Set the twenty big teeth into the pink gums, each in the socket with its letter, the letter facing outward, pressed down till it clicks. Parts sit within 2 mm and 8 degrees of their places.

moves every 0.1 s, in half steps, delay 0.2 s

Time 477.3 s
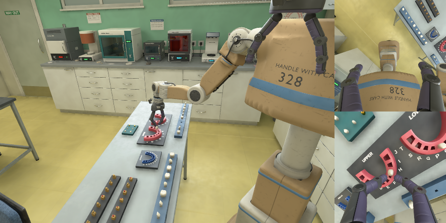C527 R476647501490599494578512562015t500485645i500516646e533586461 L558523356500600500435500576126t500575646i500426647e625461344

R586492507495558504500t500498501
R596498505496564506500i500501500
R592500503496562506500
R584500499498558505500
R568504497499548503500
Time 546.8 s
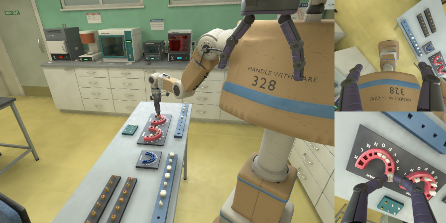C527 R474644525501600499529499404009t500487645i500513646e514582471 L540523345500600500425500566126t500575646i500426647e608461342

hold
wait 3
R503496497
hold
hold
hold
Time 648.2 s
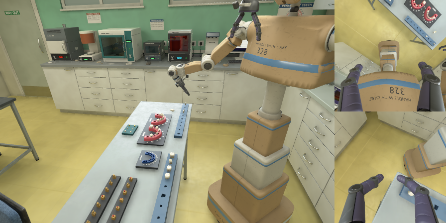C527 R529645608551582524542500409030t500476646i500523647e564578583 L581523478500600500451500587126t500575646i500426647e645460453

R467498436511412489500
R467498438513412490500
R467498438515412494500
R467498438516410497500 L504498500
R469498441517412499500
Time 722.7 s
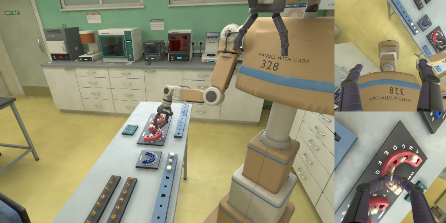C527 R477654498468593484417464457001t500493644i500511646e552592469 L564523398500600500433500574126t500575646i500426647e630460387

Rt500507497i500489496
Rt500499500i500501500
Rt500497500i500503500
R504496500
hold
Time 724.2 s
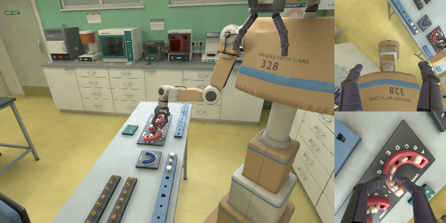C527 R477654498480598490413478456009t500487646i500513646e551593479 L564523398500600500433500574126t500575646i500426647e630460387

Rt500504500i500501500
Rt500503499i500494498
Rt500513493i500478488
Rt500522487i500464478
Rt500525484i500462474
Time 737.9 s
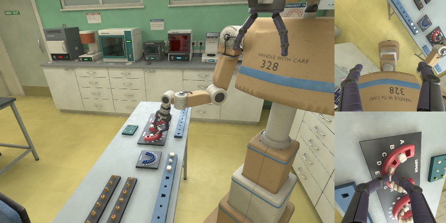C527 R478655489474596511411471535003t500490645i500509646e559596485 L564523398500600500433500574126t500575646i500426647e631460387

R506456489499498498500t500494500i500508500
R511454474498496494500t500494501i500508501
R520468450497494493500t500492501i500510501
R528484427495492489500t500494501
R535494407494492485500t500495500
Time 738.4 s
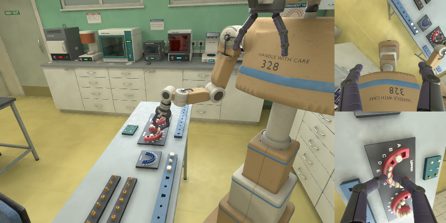C527 R479646485475596510410473533016t500483646i500516646e556595493 L563523398500600500433500574126t500575646i500426647e630461387

R536496396494490485500
R538496389496488484500t500499500
R540496388495486483500
R537496398493488483500
R533496408494490485500
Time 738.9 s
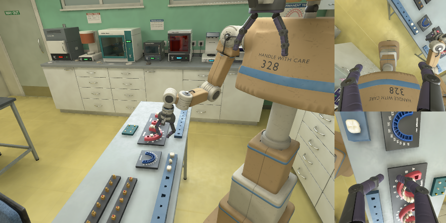C527 R488645458486599505404486525028t500477646i500522647e549593487 L564523398500600500433500574126t500575646i500426647e630460387

R528496423495492489500
R525496440496494491500
R517498458498496494500
R512498471498496496500
R508498484
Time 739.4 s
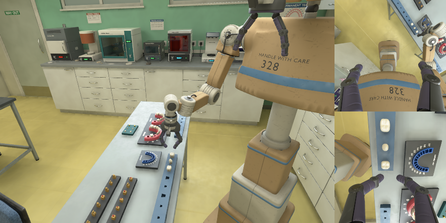C527 R495645437497600500402497518028t500477646i500522647e547592475 L564523398500600500433500574126t500575646i500426647e630461388

R507498491499498498500
R504498494
hold
hold
hold
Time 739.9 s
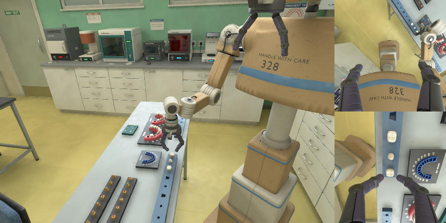C527 R496646433499600500401499516028t500477646i500522647e547591473 L564523398500600500433500574126t500575646i500426647e630461388

R504506500
R504518500
R506524500
R504524498
R502518499
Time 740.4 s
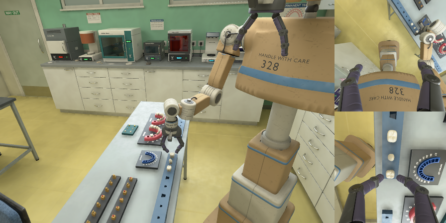C527 R497649433500600500401500516028t500477646i500522647e549592471 L564523398500600500433500574126t500575646i500426647e630461388

R502510499t500505500i500494500
R504504500
Rt500505500i500494500
Rt500505500i500499500
Rt500510496i500484493
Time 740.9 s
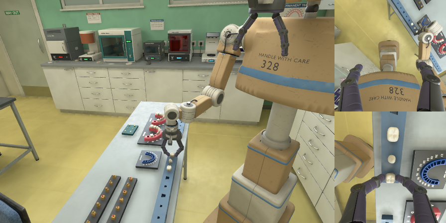C527 R497653433499600500401499516020t500481646i500518647e551592470 L564523398500600500433500574126t500575646i500426647e630461388

Rt500519491i500469484
R503494501t500526485i500458474
R503482501i500460476
R501468502t500526486
R497456508500492500500
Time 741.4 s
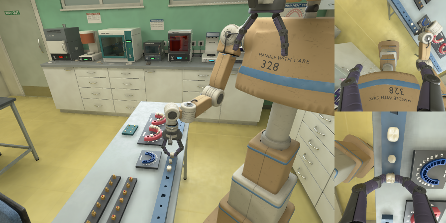C527 R497652433499600500401499516015t500484645i500516646e550592471 L564523398500600500433500574126t500575646i500426647e630461388

R488452518500480500500
R476458536500464500500
R463468552500448500500
R454482565500432500500
R448492572500422500500
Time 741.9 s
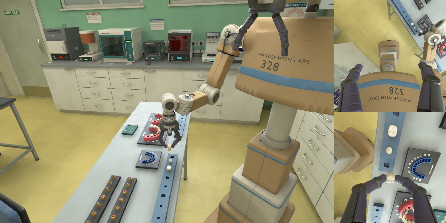C527 R491642441499600500400499491015t500484645i500517646e546592477 L564523398500600500433500574126t500575646i500426647e630461388

R445496575500418500500
R444496578501418502500
R445496580501416502500
R446496577501420502500
R448496572501424502500
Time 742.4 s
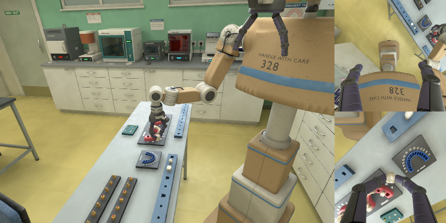C527 R476641461500600499433499426015t500484645i500517646e541590479 L564523398500600500433500574126t500575646i500426647e630460387

R455498564501432502500
R463500552501444502500
R472502542501456502500
R480506530501468502500
R489508520501478502500
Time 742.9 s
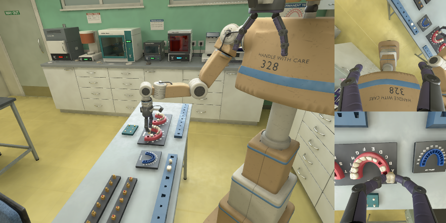C527 R464642477500600499485499401015t500484645i500517646e532585482 L563523398500600500433500574126t500575646i500426647e631460387

R495506513501488502500
R498506505501494502500
R501502502
R503498501
hold
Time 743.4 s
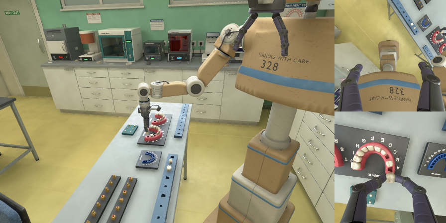C527 R461645480500600499497499400015t500484645i500517646e530583484 L564523398500600500433500574126t500575646i500426647e631460387

R503496501500500500500
hold
hold
R506502500501494502500
R511510500501492502500
R513516499500494500500
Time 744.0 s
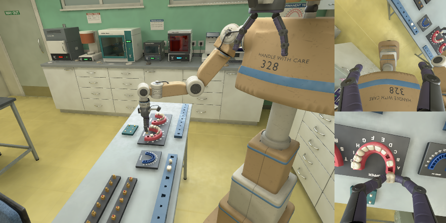C527 R461645480500600499498499400015t500484645i500517646e530583484 L563523398500600500433500574126t500575646i500426647e631460387

R511516500
R506512500
R503506501
hold
R502496499
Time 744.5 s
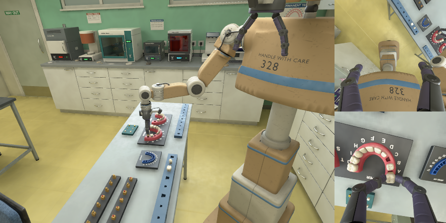C527 R463650480500600499501499400015t500484645i500517646e530584485 L564523398500600500433500574126t500575646i500426647e631460387

R504496498
hold
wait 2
R502498499
R502500499
R502504499
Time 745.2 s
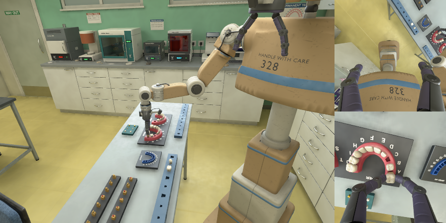C527 R462650480500600499501499400015t500484645i500517646e530584485 L564523398500600500433500574126t500575646i500426647e631460387

R502508499
R503514501
R504518500501500502500
R504520500
R504522500
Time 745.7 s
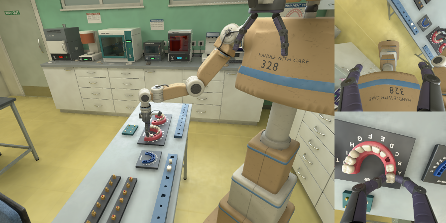C527 R462654480500600499501499400015t500484645i500517646e529583485 L564523398500600500433500574126t500575646i500426647e631460387

R504520500
R506522500
R504522500
R504520500
R504508500
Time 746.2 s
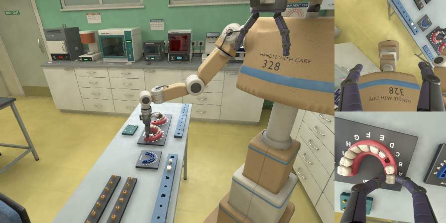C527 R462656480499600499501499400016t500484644i500516645e528582485 L564523398500600500433500574126t500575646i500426647e630461388

R504496500
R504492500
R504488500
hold
hold
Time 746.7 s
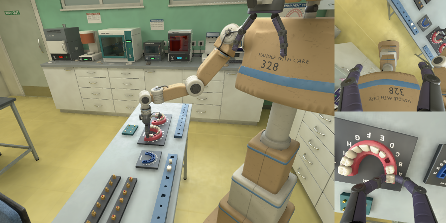C527 R462655480500600500501500400015t500484644i500516646e529583485 L563523398500600500433500574126t500575646i500426647e630461388

hold
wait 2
R504492500t500514495i500478491
R504490500t500500499i500499500
R504480500t500498500i500502500
R504468498t500496499i500504499
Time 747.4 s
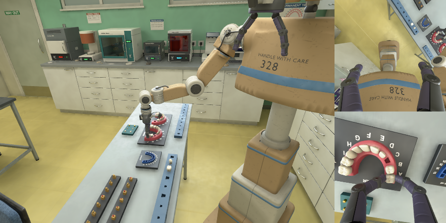C527 R462655480499600500501500400017t500483645i500517647e530583485 L564523398500600500433500574126t500575646i500426647e631460387

R507456486502508499500
R510454472502520499500t500498501i500500501
R515466448504538498500t500505500i500490498
R524482427504554498500t500501502i500498501
R533492408506570498500t500507498i500487495
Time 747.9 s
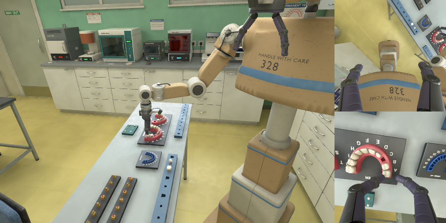C527 R463646474500600501486501401020t500481645i500518646e532585482 L564523398500600500433500574126t500575646i500426647e631460387

R540496399506578498500t500498501i500504501
R548498393505584496500
R553496400505584496500
R557496404504584494500
R562498409504584494500e504484442
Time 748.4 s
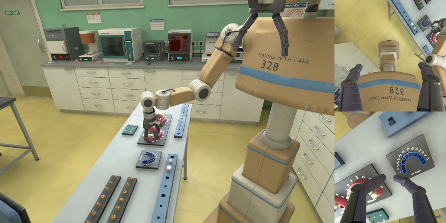C527 R474645448504600505425507435019t500481646i500517646e534584471 L564523398500600500433500574126t500575646i500426647e630460387

R561496418502578495500
R558496432500568496500
R553496445500558494500
R542498461500544496500
R531498472499532498500
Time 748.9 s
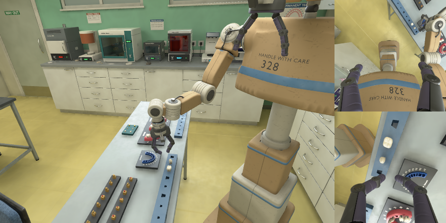C527 R489646427512599501401512496021t500481646i500518646e538583459 L564523398500600500433500574126t500575646i500426647e630460388

R523498482499522498500
R517498489499514498500
R510498494
R506498498500502500500
hold
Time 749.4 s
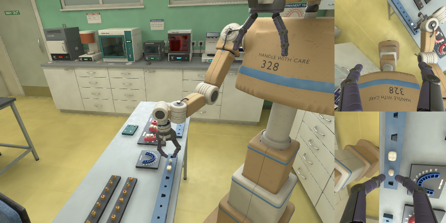C527 R494646422513599498402514516021t500481646i500518646e540583456 L564523398500600500433500574126t500575646i500426647e630461388

R504496500
hold
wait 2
R503506501500502500500
R503516503
R503520501
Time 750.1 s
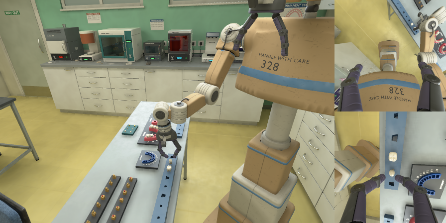C527 R494647422514599498402514517021t500481646i500518646e540582456 L564523398500600500433500574126t500575646i500426647e630461388

R503522501500500500500
R503516501
R504508500t500505500i500495500
R504502500
Rt500505500i500495500
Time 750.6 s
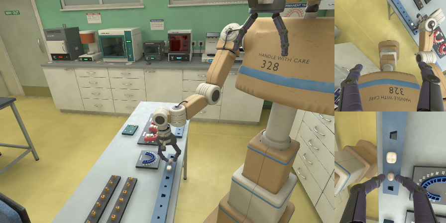C527 R494653422514599498402514517019t500482646i500518647e541582454 L564523398500600500433500574126t500575646i500426647e630461388

R503496501t500505500i500495500
Rt500505498i500493497
Rt500515493i500477489
Rt500524486i500465478
Rt500526484i500462475
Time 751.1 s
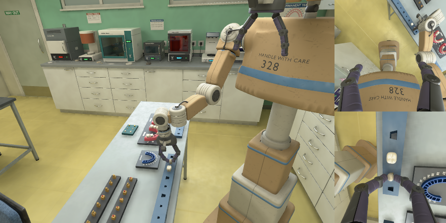C527 R494653423514599498402514517009t500487646i500513646e541582454 L564523398500600500433500574126t500575646i500426647e630461388

R503494501t500526485i500462475
R503482501
R501466502500498500500
R497456508500490500500
R490452517500478500500
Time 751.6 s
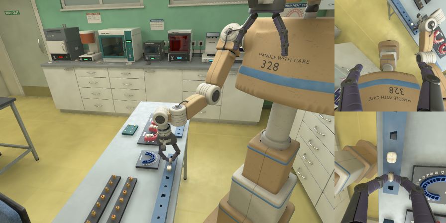C527 R494650423514599498402514516007t500488645i500512646e541582455 L564523398500600500433500574126t500575646i500426647e630461388

R479460533500460500500
R468470548499440498500
R464482563499424498500
R461492573500416500500
R461496577500412500500
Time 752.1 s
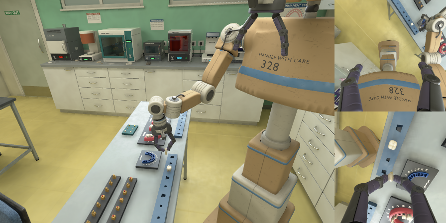C527 R487641433514599504405514472007t500489645i500512646e535583464 L563523398500600500433500574126t500575646i500426647e630461388

R462496581500410500500
R468498585500406500500
R475498584500410500500
R476496588500408500500
R482496586498410501500
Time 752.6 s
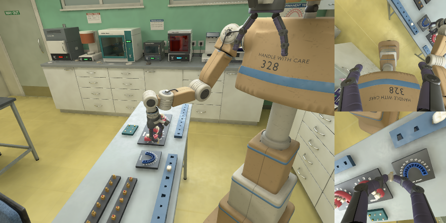C527 R477641456507599513458515410007t500489645i500512646e535586476 L564523398500600500433500574126t500575646i500426647e630460387

R487496582499414503500
R492496573501426502500
R497500560502440499500
R499504548502452499500
R499508535501464502500
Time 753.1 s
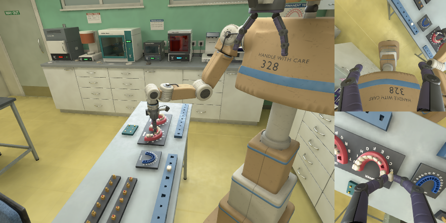C527 R472641476497599513528514405007t500489645i500512646e540589486 L564523398500600500433500574126t500575646i500426647e630460387

R501510523501476502500
R504508514500486500500
R503506507500492500500
R503502503
hold
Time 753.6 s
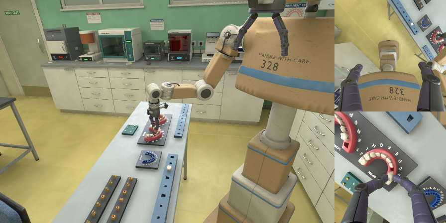C527 R472644482494599512548514414007t500489645i500512646e542590488 L564523398500600500433500574126t500575646i500426647e630460387

hold
R502504504497498499500
R502512506495498498500
R504518505
R505520502
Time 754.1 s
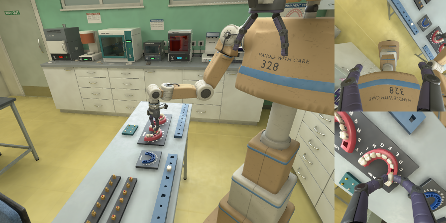C527 R471646483495599510549512414007t500489645i500512646e542590488 L564523398500600500433500574126t500575646i500426647e630460387

R504514500
R503506501
hold
R502498499
hold
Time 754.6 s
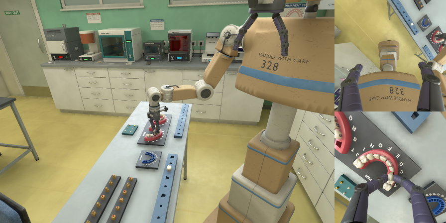C527 R472650483495599510549511414007t500489645i500512646e542590489 L564523398500600500433500574126t500575646i500426647e630460387

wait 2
R501496497
R500496496498500501500
R500500496
R502508499
R503514501500502500500
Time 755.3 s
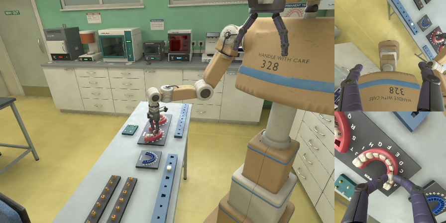C527 R471651482495599509549511414007t500489645i500512646e542590488 L564523398500600500433500574126t500575646i500426647e630460387

R504518500
R504520500500500500500
R504522500
R503518501
R504520500t500524487i500461475
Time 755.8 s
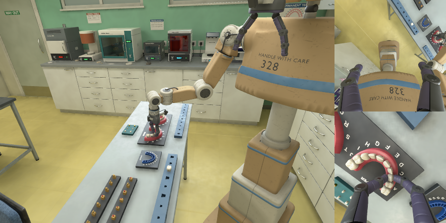C527 R471655482495599509549511413007t500489644i500513646e541590489 L564523398500600500433500574126t500575646i500426647e630460387

R503520501t500525486i500462476
R503518501
R503508501
R503496501
R503490501
